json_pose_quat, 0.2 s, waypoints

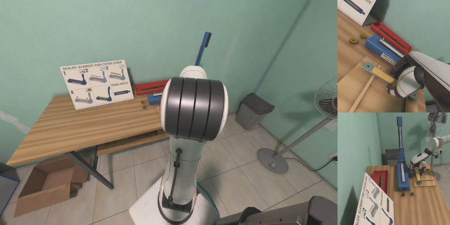R 450 -382 33, 1 -1 -100, 90 -43 2, 40, tips 22 36 177, 30 96 178, 6 97 178, -13 49 91, -29 50 83. Base. Camera 1 99 566, 54 -49 -68, -68 -73 0
{"arm": {"position": [0.450, -0.382, 0.033], "rotation": [0.008, 0.846, 0.532, 0.003], "gripper": 0.040, "thumb": [0.022, 0.036, 0.177], "index": [0.030, 0.096, 0.178], "middle": [0.006, 0.097, 0.178], "ring": [-0.013, 0.049, 0.091], "little": [-0.029, 0.050, 0.083]}, "base": [0.000, 0.000, 0.000]}

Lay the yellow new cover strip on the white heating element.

{"arm": {"position": [0.451, -0.382, 0.032], "rotation": [0.009, 0.846, 0.532, 0.001], "gripper": 0.039, "thumb": [0.021, 0.035, 0.177], "ring": [-0.013, 0.049, 0.090], "little": [-0.027, 0.050, 0.084]}}
